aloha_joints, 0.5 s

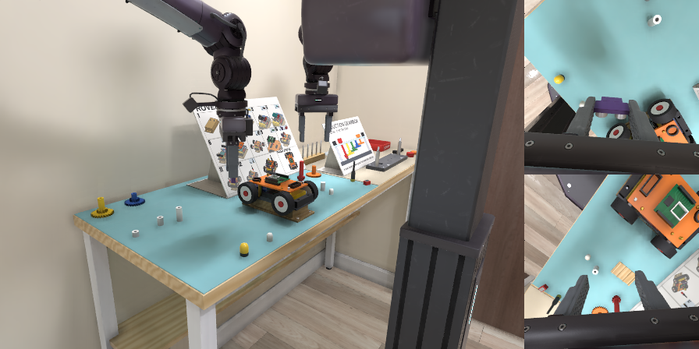R joints 113 56 -139 136 -60 -12 -153, 296 -225 180, 0 0 -100, 71 71 0, 61. L joints 86 29 -113 122 -71 -16 51, 318 89 150, 1 0 -100, 77 -64 0, 43. Torso joints 854. Base. Camera -207 616 364, 61 -74 -29, -77 -64 1
[1.509, 0.514, -1.968, 2.126, -1.231, -0.277, 0.885, 0.39, 1.967, 0.975, -2.433, 2.382, -1.039, -0.211, -2.673, 0.56, 0.854, 0.000, 0.000, 0.000]

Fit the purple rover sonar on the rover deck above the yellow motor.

[1.532, 0.173, -1.951, 2.079, -1.248, -0.219, 0.407, 0.29, 1.967, 0.975, -2.433, 2.382, -1.039, -0.210, -2.672, 0.56, 0.854, 0.000, 0.000, 0.000]
